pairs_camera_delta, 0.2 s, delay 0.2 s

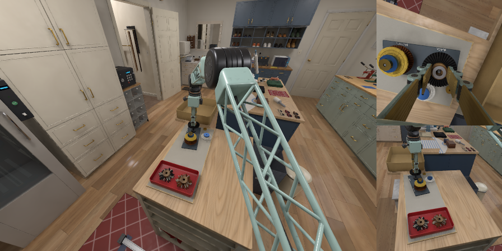R 46 -33 1055, 0 81 59, 20 -57 79, 42. Camera 719, 0 -81 -59

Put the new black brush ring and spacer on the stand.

position x=+0 y=+8 z=+6 grip=-9
